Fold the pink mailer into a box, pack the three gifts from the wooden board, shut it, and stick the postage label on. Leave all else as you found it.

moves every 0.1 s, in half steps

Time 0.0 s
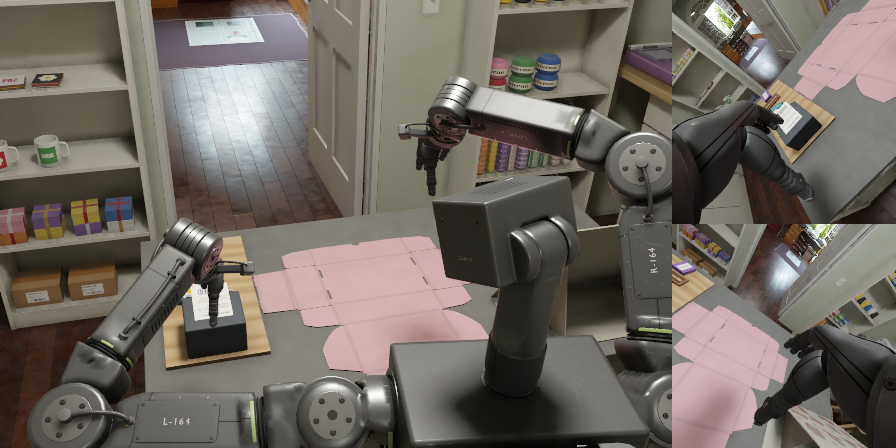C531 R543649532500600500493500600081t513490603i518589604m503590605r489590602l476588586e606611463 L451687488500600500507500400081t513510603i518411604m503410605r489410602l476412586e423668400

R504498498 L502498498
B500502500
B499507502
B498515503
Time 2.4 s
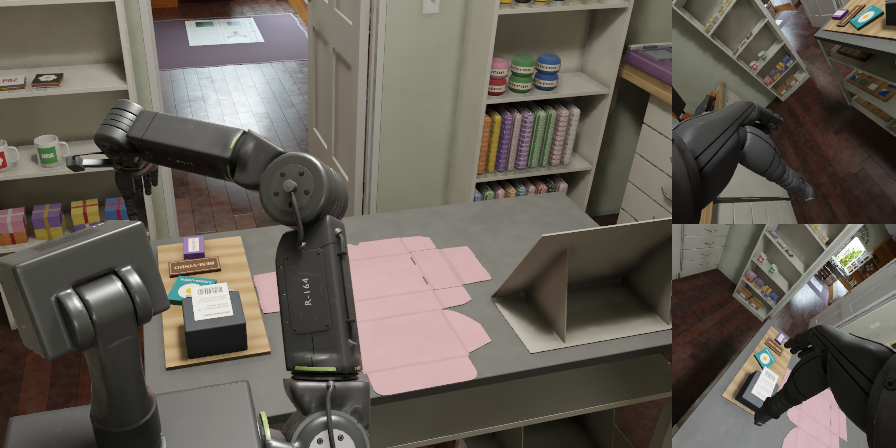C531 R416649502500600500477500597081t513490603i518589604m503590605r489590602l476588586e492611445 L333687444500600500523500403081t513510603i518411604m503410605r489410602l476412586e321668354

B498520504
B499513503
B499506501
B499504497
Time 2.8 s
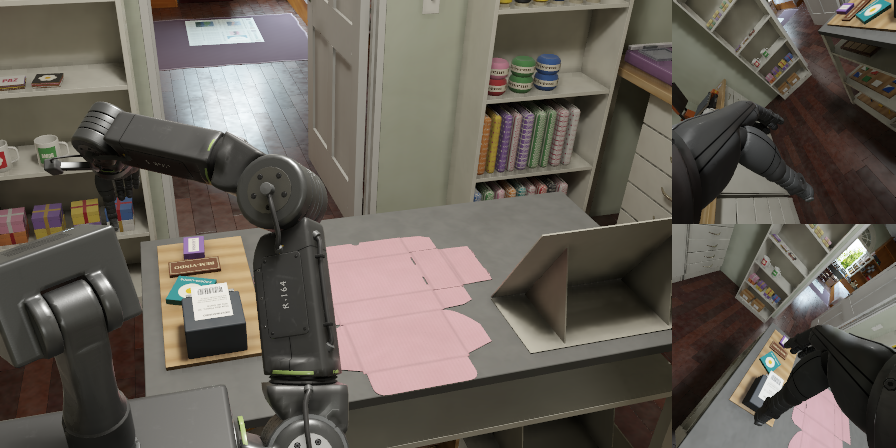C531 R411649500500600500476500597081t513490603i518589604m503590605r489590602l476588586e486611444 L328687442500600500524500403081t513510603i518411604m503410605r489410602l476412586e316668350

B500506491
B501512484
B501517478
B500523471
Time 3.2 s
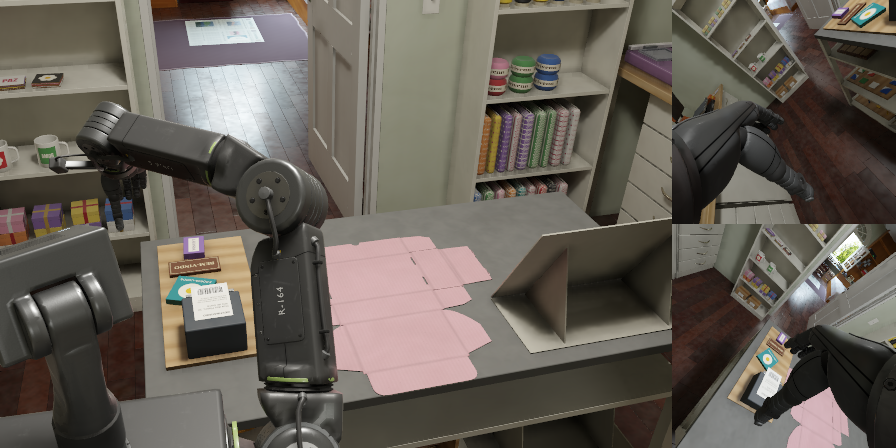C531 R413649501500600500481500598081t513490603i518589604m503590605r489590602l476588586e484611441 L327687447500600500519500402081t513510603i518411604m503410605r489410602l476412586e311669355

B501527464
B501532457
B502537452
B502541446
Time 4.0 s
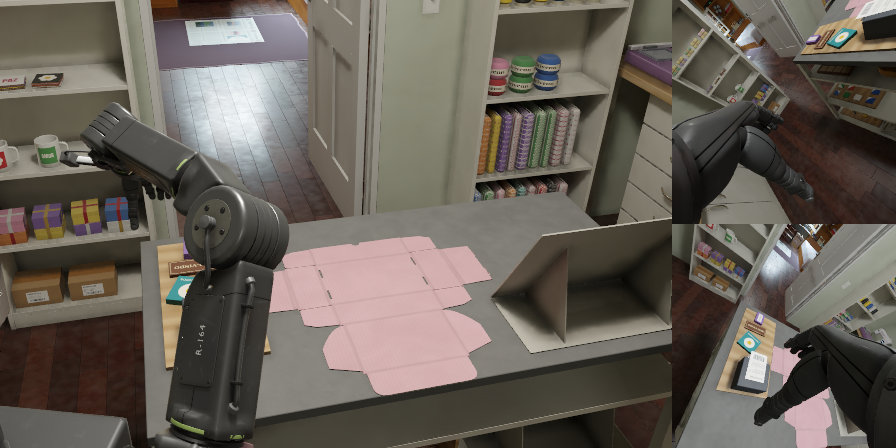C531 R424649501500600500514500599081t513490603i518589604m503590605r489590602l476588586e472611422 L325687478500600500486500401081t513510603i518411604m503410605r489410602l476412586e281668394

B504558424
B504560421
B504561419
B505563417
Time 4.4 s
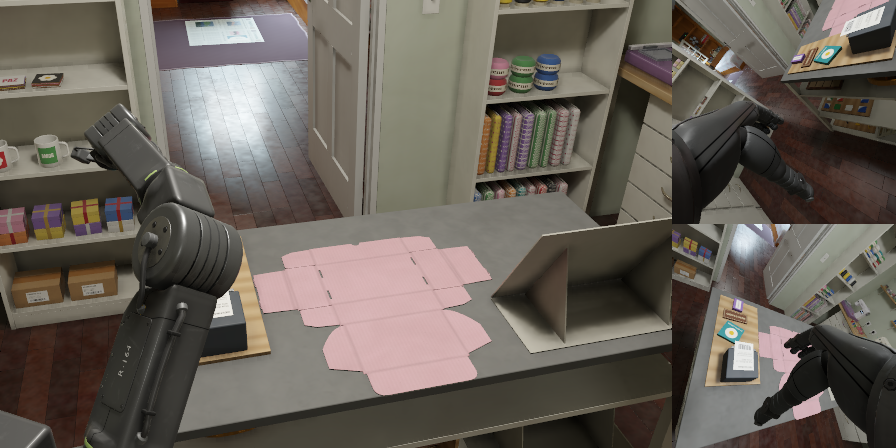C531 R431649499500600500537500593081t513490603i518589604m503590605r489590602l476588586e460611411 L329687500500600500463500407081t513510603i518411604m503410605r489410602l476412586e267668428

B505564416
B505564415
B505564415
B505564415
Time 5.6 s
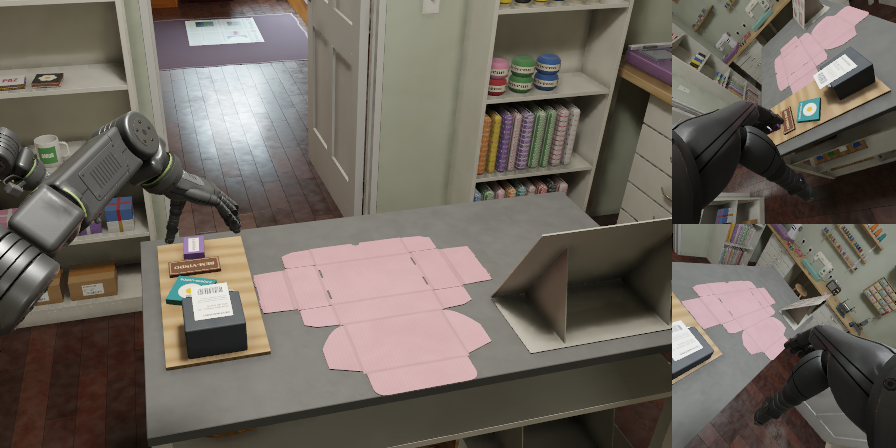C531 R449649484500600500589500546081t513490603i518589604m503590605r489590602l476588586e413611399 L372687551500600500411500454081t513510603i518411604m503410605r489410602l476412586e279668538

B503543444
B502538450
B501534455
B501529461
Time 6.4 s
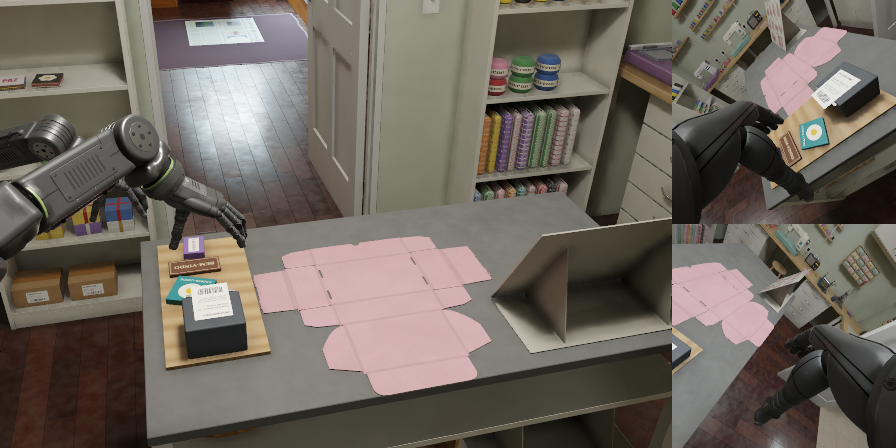C531 R452649478500600500597500526081t513490603i518589604m503590605r489590602l476588586e397611402 L391687560500600500403500474081t513510603i518411604m503410605r489410602l476412586e299668570

hold
B500503499
B500506500
B500513500
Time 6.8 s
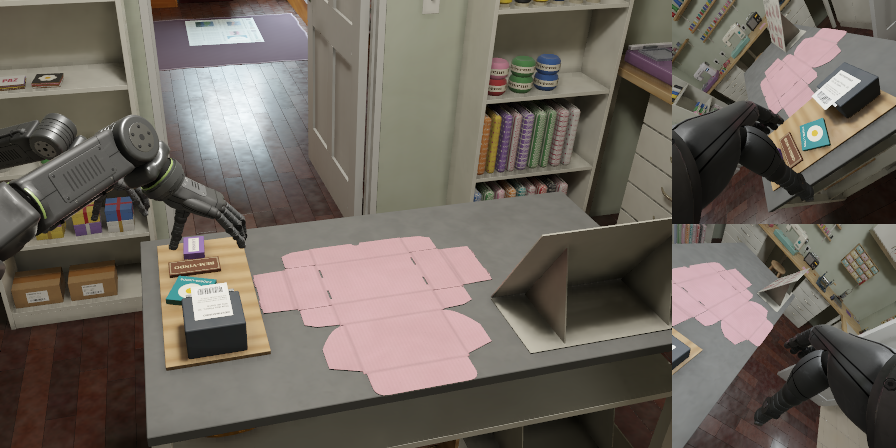C531 R452649478500600500597500525081t513490603i518589604m503590605r489590602l476588586e396611404 L391687561500600500403500474081t513510603i518411604m503410605r489410602l476412586e300668572

B500518500
B500523500
B500529500
B500534500
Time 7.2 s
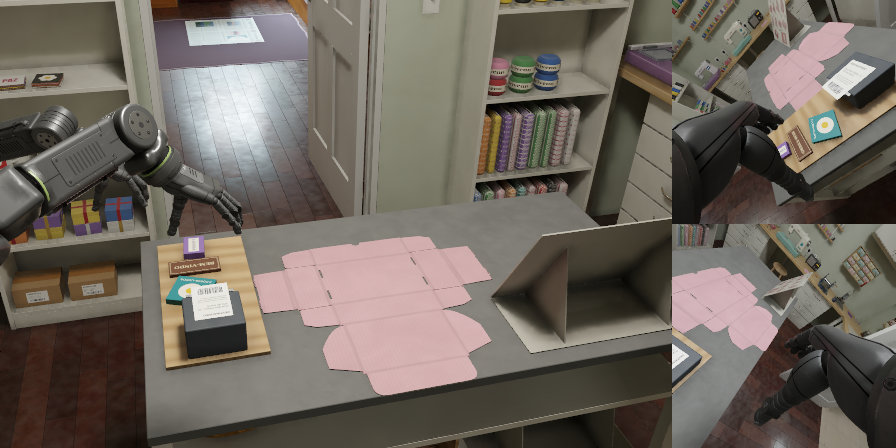C531 R449649490500600500597500525081t513490603i518589604m503590605r489590602l476588586e393611413 L388687572500600500403500474081t513510603i518411604m503410605r489410602l476412586e297669581

B500538500
B500542499
B500546499
B500550500
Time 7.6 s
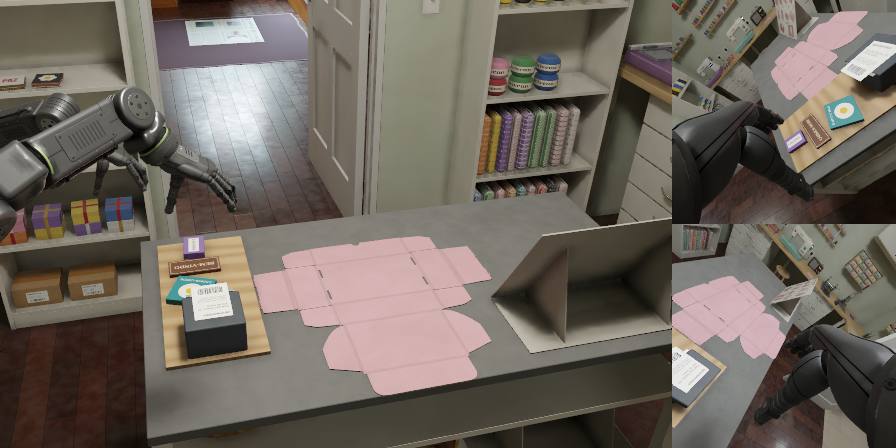C531 R444649508500600500597500525081t513490603i518589604m503590605r489590602l476588586e389611430 L384687590500600500403500475081t513510603i518411604m503410605r489410602l476412586e293669598

B500554500
B500556500
B500559500
B500561499
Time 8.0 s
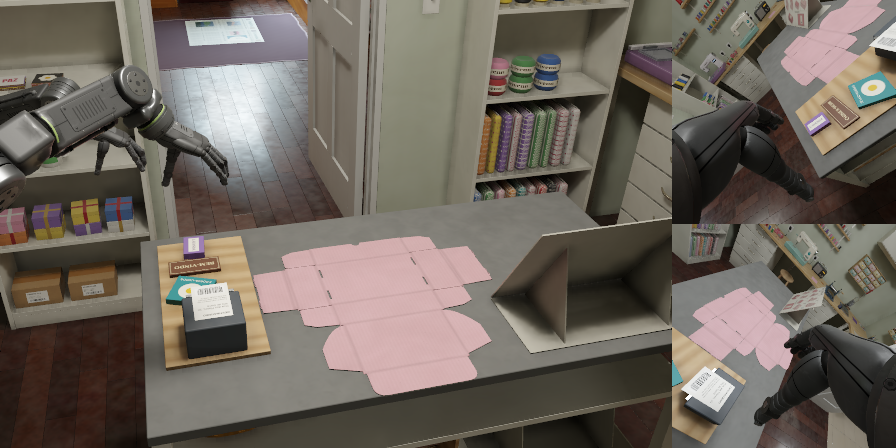C531 R438649532500600500597500525081t513490603i518589604m503590605r489590602l476588586e383611454 L377687614500600500403500475081t513510603i518411604m503410605r489410602l476412586e287669622

B500563499
B500564500
B500564500
B500564499
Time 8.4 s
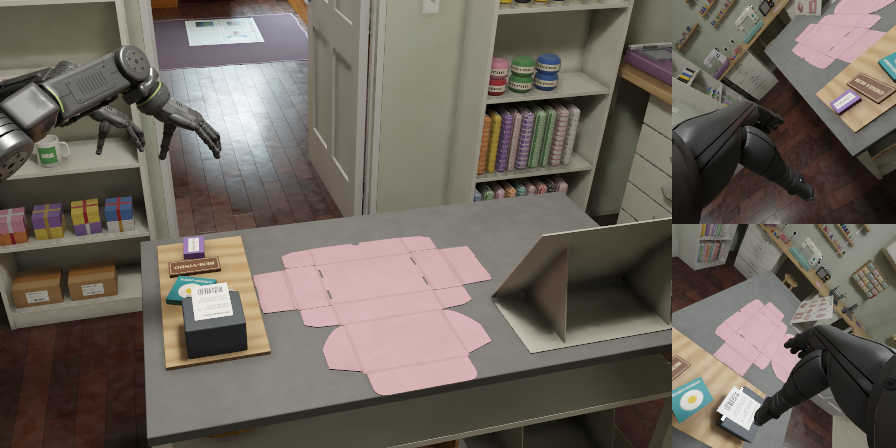C531 R431649558500600500597500525081t513490603i518589604m503590605r489590602l476588586e376611480 L371687641500600500403500475081t513510603i518411604m503410605r489410602l476412586e280669648

B500564499
B500564500
B500563500
B500561500
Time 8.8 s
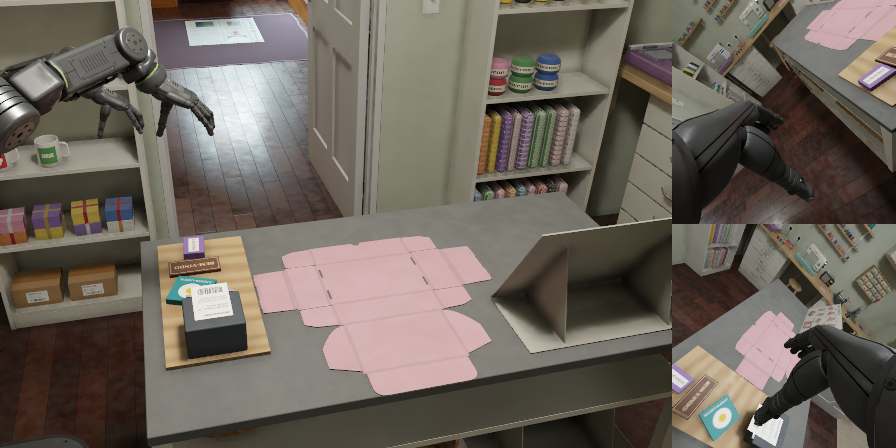C531 R424649584500600500597500525081t513490603i518589604m503590605r489590602l476588586e369611506 L364687667500600500403500475081t513510603i518411604m503410605r489410602l476412586e273668675

B500559500
B500556500
B500553499
B500550499
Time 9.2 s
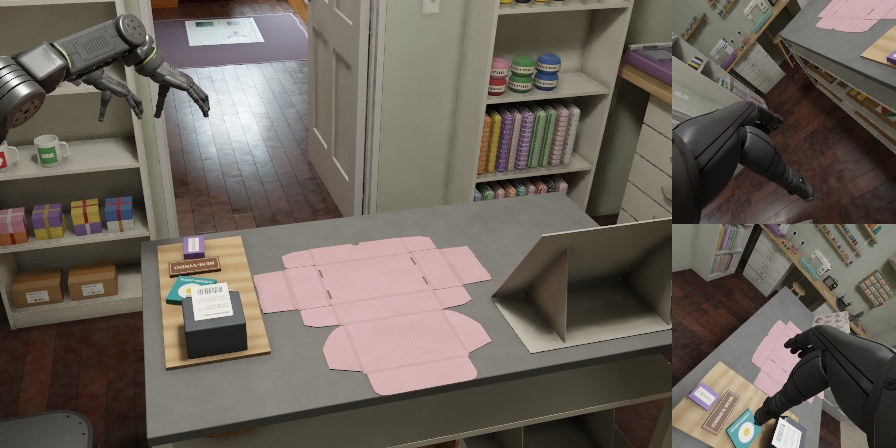C531 R418649607500600500597500525081t513490603i518589604m503590605r489590602l476588586e362611530 L358687690500600500403500475081t513510603i518411604m503410605r489410602l476412586e267668699

B500546500
B500542500
B500538500
B500533500
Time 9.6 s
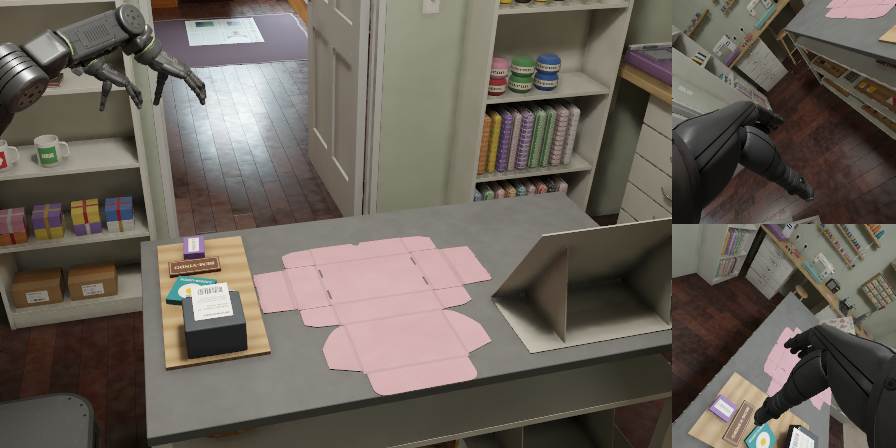C531 R413649625500600500597500525081t513490603i518589604m503590605r489590602l476588586e358611548 L354687707500600500403500475081t513510603i518411604m503410605r489410602l476412586e263668717

B500528500
B500523499
B500518499
B500512500
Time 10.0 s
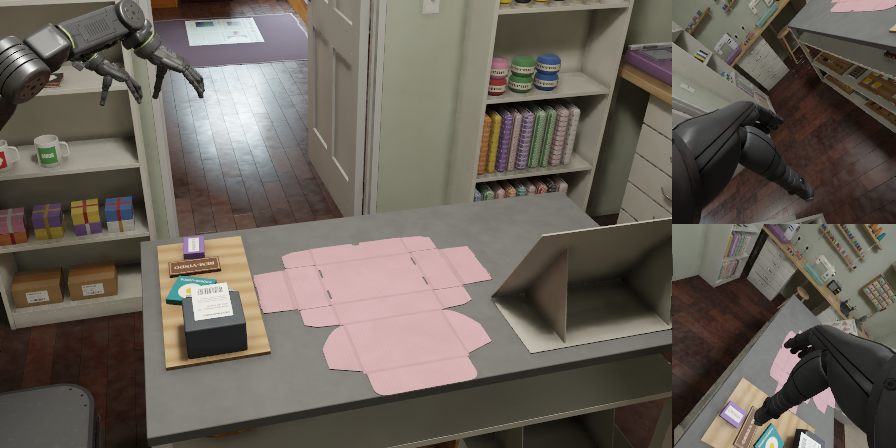C531 R411649633500600500597500525081t513490603i518589604m503590605r489590602l476588586e355611557 L352687716500600500403500475081t513510603i518411604m503410605r489410602l476412586e260668727

B500506500
hold
hold
hold
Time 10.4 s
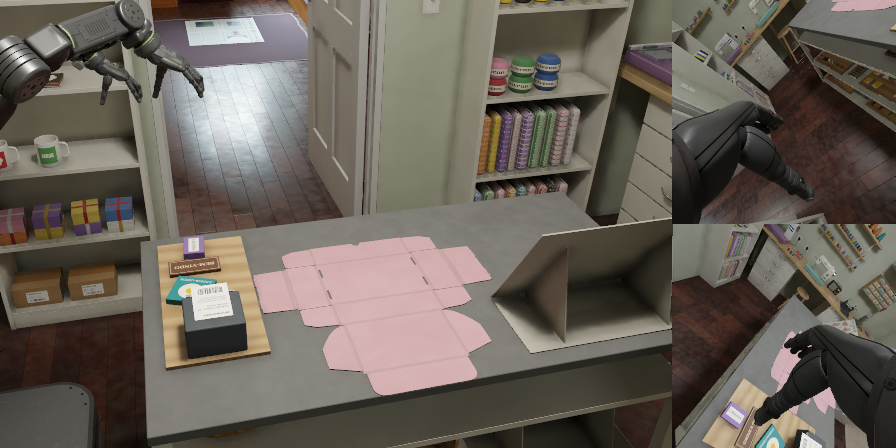C531 R411649633500600500597500525081t513490603i518589604m503590605r489590602l476588586e355611559 L352687716500600500403500475081t513510603i518411604m503410605r489410602l476412586e260668728

hold
hold
hold
L500498496
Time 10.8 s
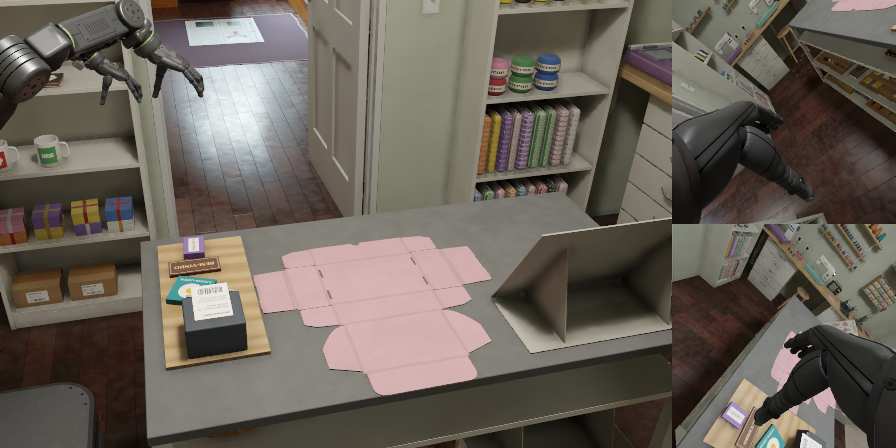C531 R411649634500600500597500525081t513490603i518589604m503590605r489590602l476588586e355611559 L351687717500600500403500475081t513510603i518411604m503410605r489410602l476412586e260669728

L499498492500502500500
L501500492500502498500
L501500490498504496500
Re502502504 L503502490498504496500e502508500
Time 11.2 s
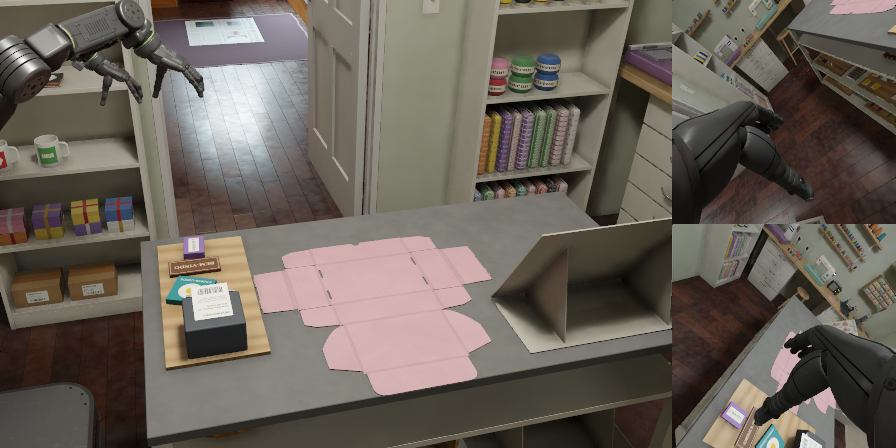C531 R411649634500600500597500525081t513490603i518589604m503590605r489590602l476588586e355611559 L352687716501600499403501477081t513510603i518411604m503410605r489410602l476412586e260669728

L505502486498506496500e504510500
Re504504502 L507502483498508496500e506512502
L508504479496510494500e506512500
Re502502502 L512502475495512492500e508514501
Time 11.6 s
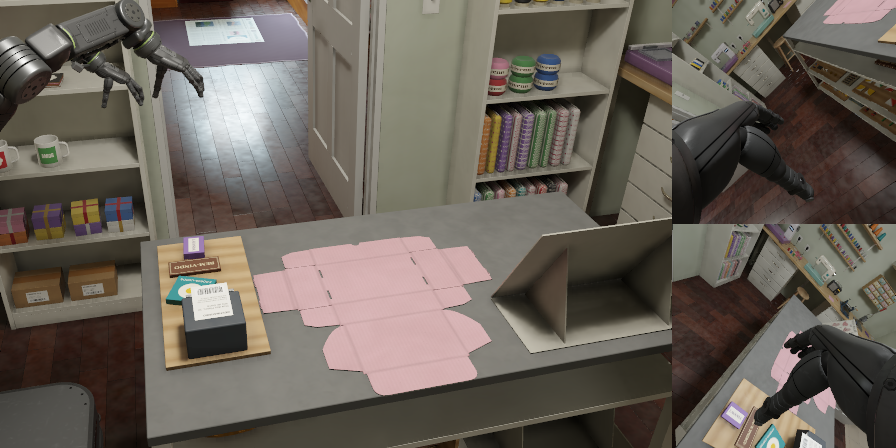C531 R411649634500600500597500525081t513490603i518589604m503590605r489590602l476588586e355611559 L353688713503600497402503482081t513510603i518411604m503410605r489410602l476412586e260671728

Re500500504 L514504471495512492500e510516501
L515502467495514492500e516516501
L517502462495516492500e514516503
L521500458495518490500e520512502
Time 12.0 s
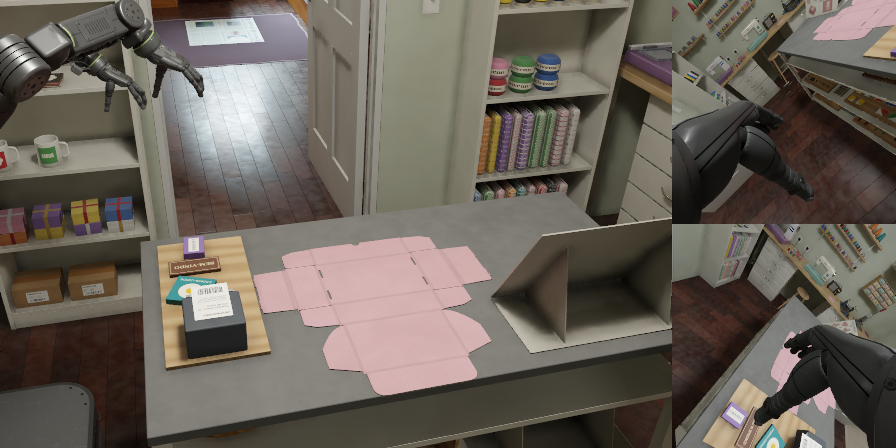C531 R411649634500600500597500525081t513490603i518589604m503590605r489590602l476588586e355610559 L357689707507600494401507490081t513510603i518411604m503410605r489410602l476412586e263673728

L521500456495520490500e522512502
L522496452495520490500e524512504
L522496450497520490500e524512504
L522494446497522490500e526508504
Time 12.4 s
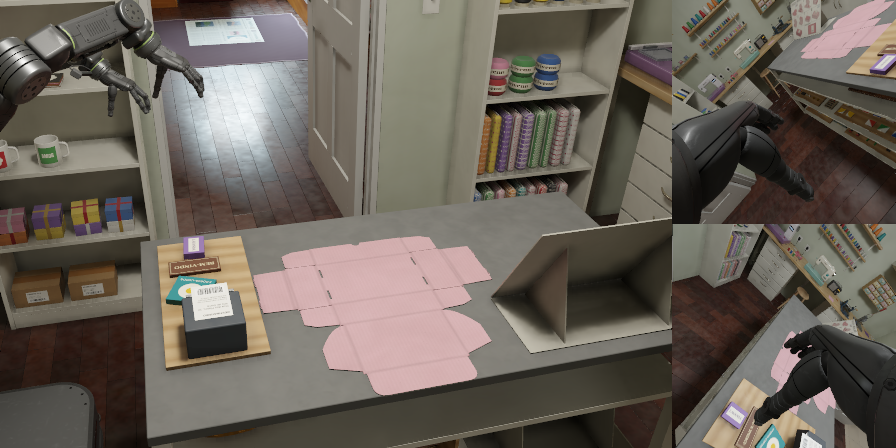C531 R411649634500600500597500525081t513490603i518589604m503590605r489590602l476588586e355612559 L361689699512599491401512502081t513510603i518411604m503410605r489410602l476412586e266675729

L522492446499522490500e528504504
L522492446501522492500e534498503
L520492446501522492500e532498503
L516490449503522492500e526490504
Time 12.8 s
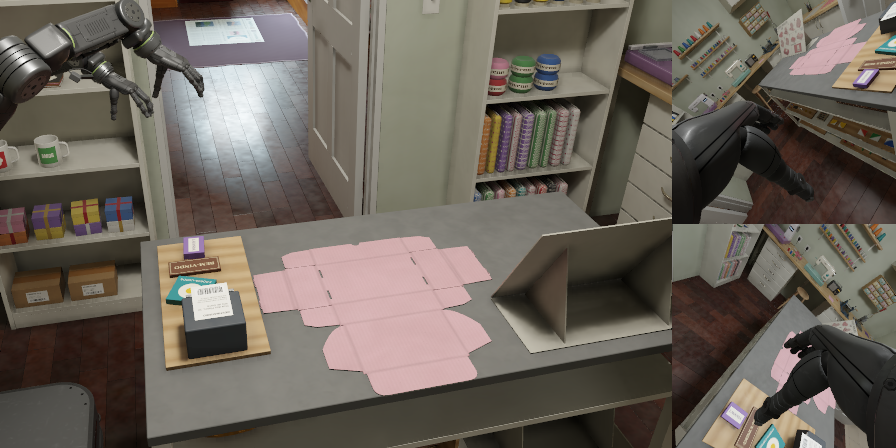C531 R411649634500600500597500525081t513490603i518589604m503590605r489590602l476588586e355611559 L365688690515598489403517515081t513510603i518411604m503410605r489410602l476412586e272675729

L512490453503520492500e524488502
R498498496 L511488457503518494500e520484504
L509490461504516496500e524484502
L507492465506514496500e520484502
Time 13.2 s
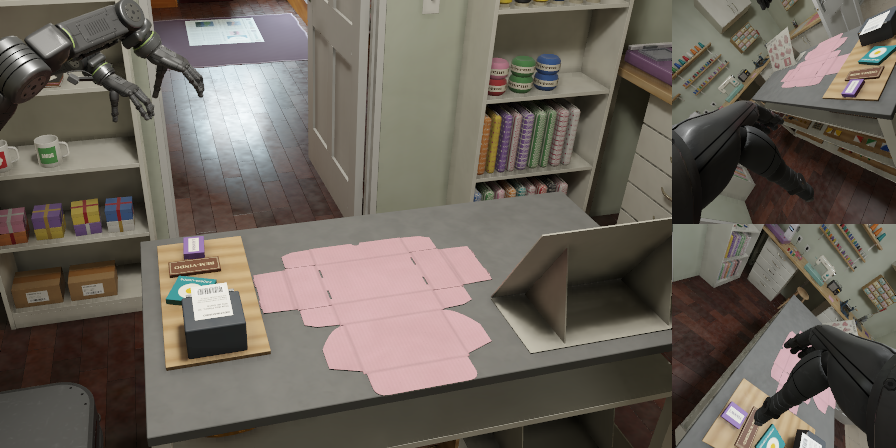C531 R411649634500600500597500525081t513490603i518589604m503590605r489590602l476588586e355611559 L367686683517598490405519526081t513510603i518411604m503410605r489410602l476412586e276672730

L506492469506512496500e516484503
L504494476506510496500e514486501
L502494480504508496500e510486501
L501496484504506498500e508490501
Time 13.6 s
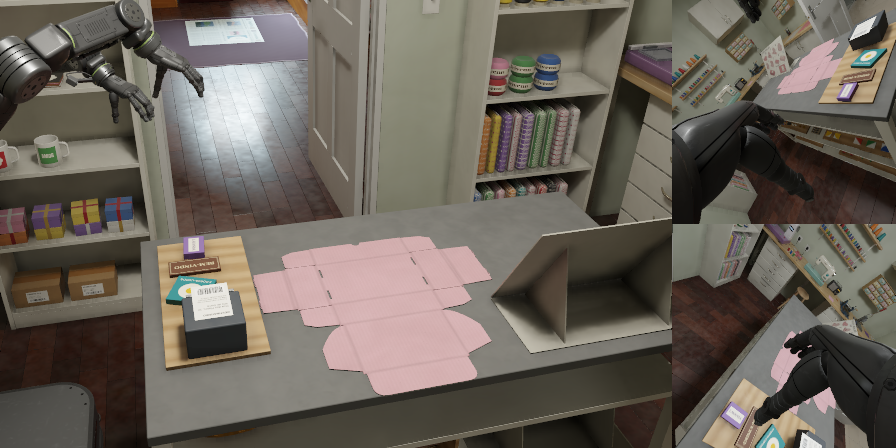C531 R411649634500600500597500525081t513490603i518589604m503590605r489590602l476588586e355611559 L368685680519598492408521532081t513510603i518411604m503410605r489410602l476412586e278670730

L499496488502506498500e506492500
L499496490502504500500e506498502
Le504498502
hold
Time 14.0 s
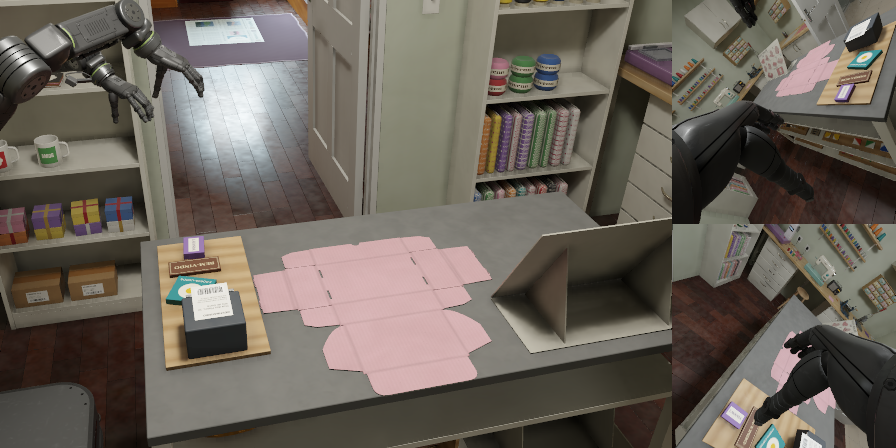C531 R411649634500600500597500525081t513490603i518589604m503590605r489590602l476588586e355611559 L368685678519598493408521535081t513510603i518411604m503410605r489410602l476412586e279669730

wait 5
L498498496
hold
hold
L498498496
hold
hold
R498500498502500502500
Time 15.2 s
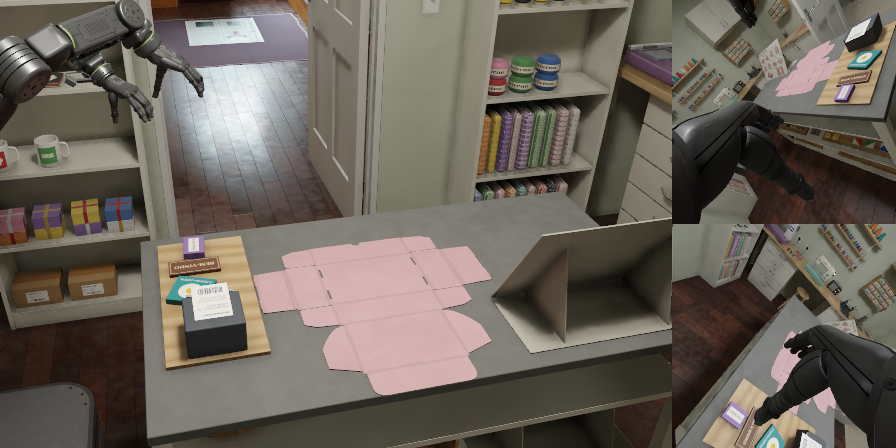C531 R411649634500600500597500525081t513490603i518589604m503590605r489590602l476588586e355611559 L368685678519598493408520534081t513510603i518411604m503410605r489410602l476412586e279669730

R490506505509500507500
R480516520524502518500
R461524539545506534500e522520480
R444524555567510555500e531528467
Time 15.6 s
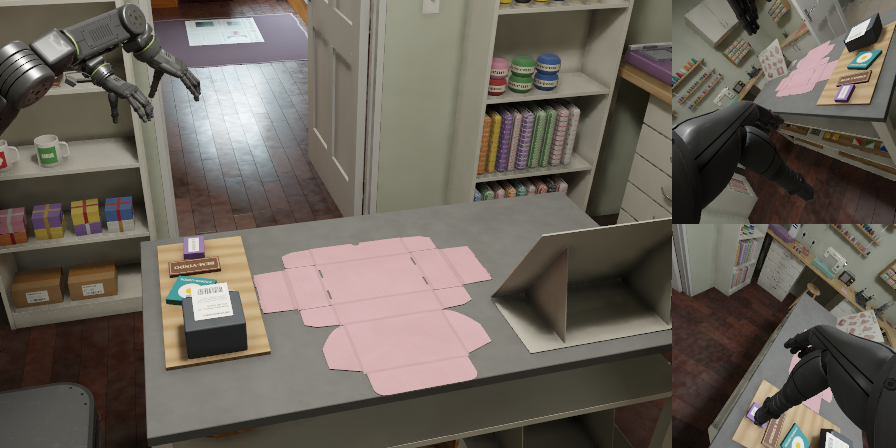C531 R406652639487598517597509524081t513490603i518589604m503590605r489590602l476588586e357613557 L368685678519598493408521534081t513510603i518411604m503410605r489410602l476412586e279669730

R427512566587518577500e542540452
R415484569603528602500e549554440
R419448559613540627500e554570427
R439406537619552653500e553584415
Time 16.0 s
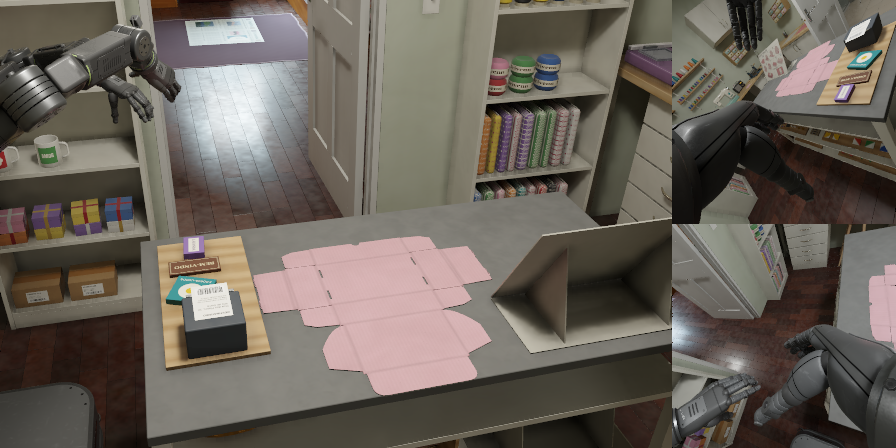C531 R391647653448548571582551525081t513490603i518589604m503590605r489590602l476588586e364620548 L368685678519598493408521534081t513510603i518411604m503410605r489410602l476412586e279669730

R478374500619562677500e548594404
R528362454615566701500e540604396
R581378405608566720500
R623420362601562733500
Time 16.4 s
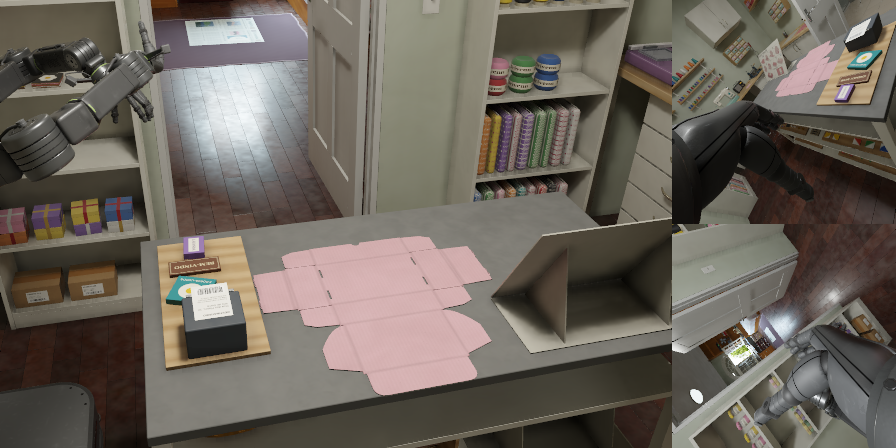C531 R398622646494443582507582557081t513490603i518589604m503590605r489590602l476588586e370636530 L368685678519598493408521534081t513510603i518411604m503410605r489410602l476412586e279669730

R644482328596556739500
R641548310590552738500
R611610308583550732500
R565654316576548723500e447590394
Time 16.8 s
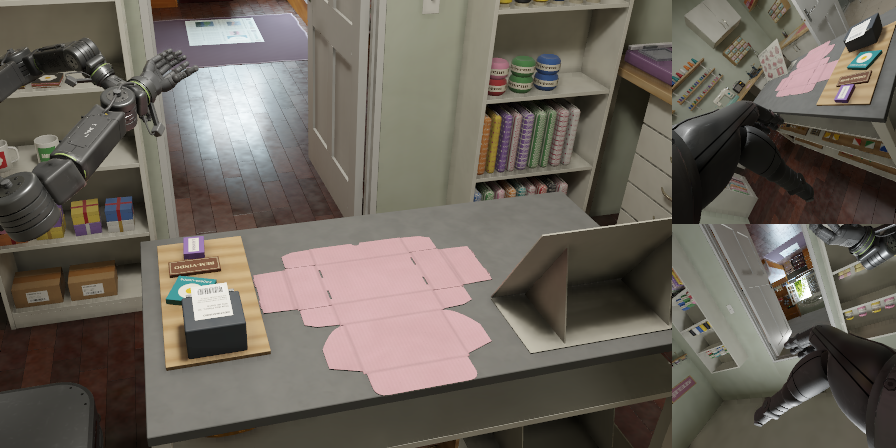C531 R424631613589476538462504592081t513490603i518589604m503590605r489590602l476588586e367654510 L368685678519598493408520534081t513510603i518411604m503410605r489410602l476412586e279669730

R513678334567548707500e438578403
R466684354556548690500e433562415
R428672375542548671500e430544423
R403650394530546652500e435530435
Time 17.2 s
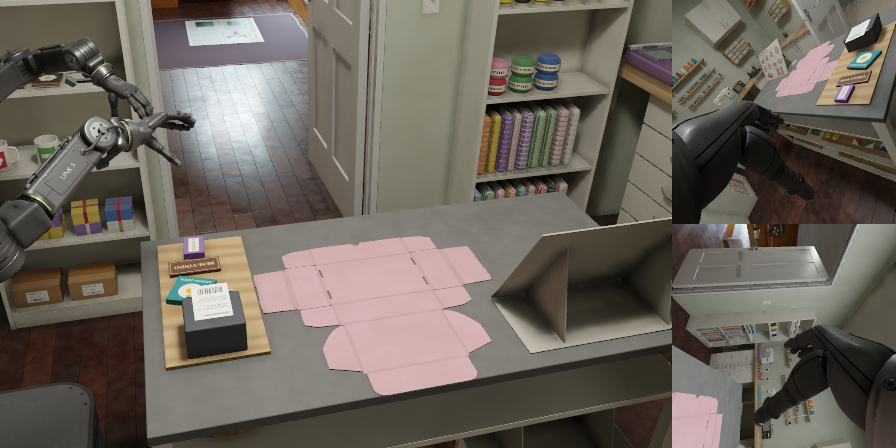C531 R418665588572567520517455588081t513490603i518589604m503590605r489590602l476588586e356666495 L368685678519598493408520534081t513510603i518411604m503410605r489410602l476412586e279668730

R391624413519542631500e438516449
R392596429511536607500e446508458
R405570446505528584500e457504469
R429546462501520560500e470502478
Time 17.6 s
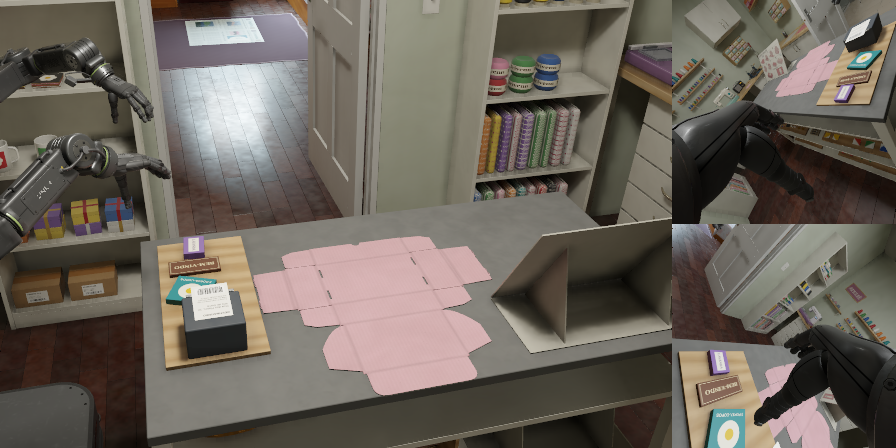C531 R399682576524595517558472577081t513490603i518589604m503590605r489590602l476588586e345668486 L368685678519598493408521534081t513510603i518411604m503410605r489410602l476412586e279669730

R454526478499512538500e485500489
R477512490e496500496
Re502500498
hold
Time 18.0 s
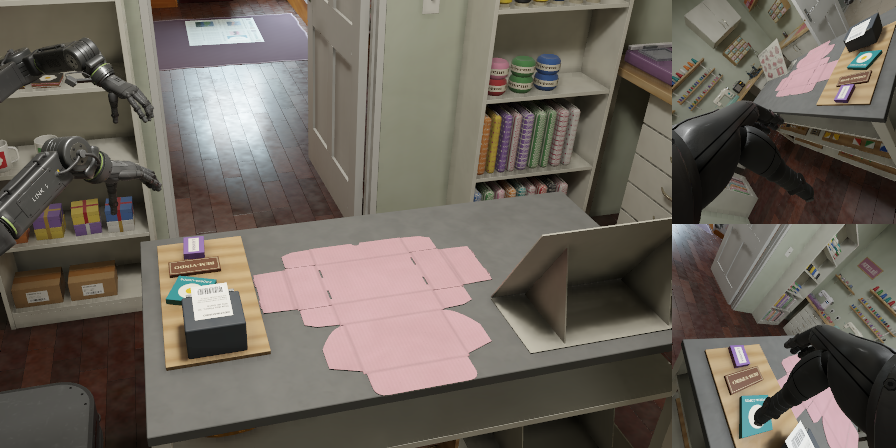C531 R395685574513598516563479575081t513490603i518589604m503590605r489590602l476588586e343668485 L368685678519598493408520534081t513510603i518411604m503410605r489410602l476412586e279669730

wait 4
R496498498
hold
hold
hold
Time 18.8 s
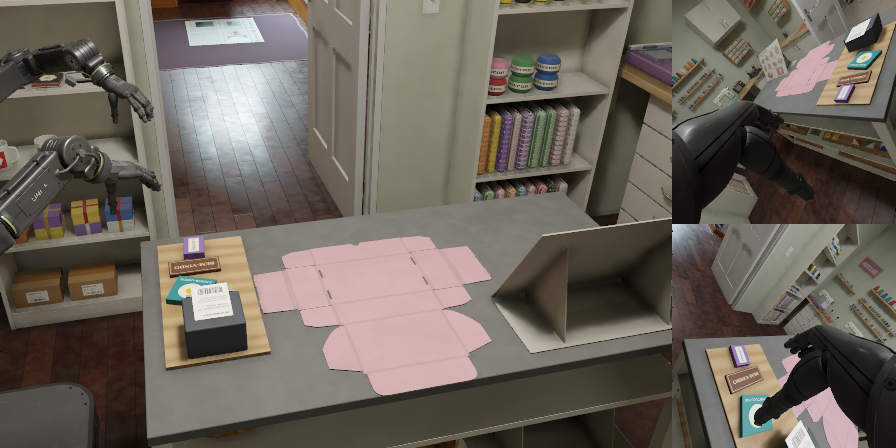C531 R395685574513598516563479575081t513490603i518589604m503590605r489590602l476588586e343668485 L368685678519598493408520534081t513510603i518411604m503410605r489410602l476412586e279669730

hold
B500502498
B500505493
B501510486
B501515479
